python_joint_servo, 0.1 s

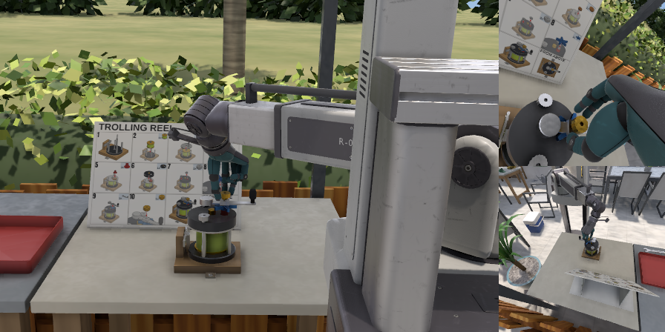R joints -50 86 102 -36 -78 80, 526 413 177, -1 -1 -100, 91 -42 -1, 32, tips 15 24 122, 24 71 123, 6 71 123, -8 31 78, -18 32 70. Torso joints 697. Base. Camera -727 330 621, 96 2 -29, 3 -100 3
arm.servo_j([-0.874, 1.506, 0.102, -0.626, -1.370, 1.388])
arm.gripper.move(0.032)
arm.move_thumb(0.015, 0.024, 0.122)
arm.move_index(0.024, 0.071, 0.123)
arm.move_middle(0.006, 0.071, 0.123)
arm.move_ring(-0.008, 0.031, 0.078)
arm.move_little(-0.018, 0.032, 0.070)
torso.move(0.697)
base.move(0.000, 0.000, 0.000)

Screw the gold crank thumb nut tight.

arm.servo_j([-0.816, 1.500, 0.058, -0.494, -1.063, 0.910])
arm.move_middle(0.006, 0.072, 0.123)
arm.move_little(-0.018, 0.032, 0.071)
